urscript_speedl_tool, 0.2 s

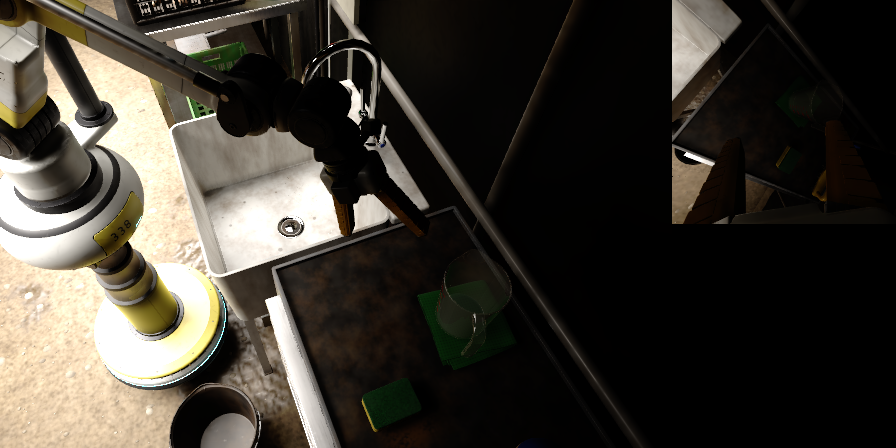R 86 684 445, 41 90 -14, 85 -43 -28, 111. Camera 1342, 0 83 56, 100 0 0

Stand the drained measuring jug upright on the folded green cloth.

halt
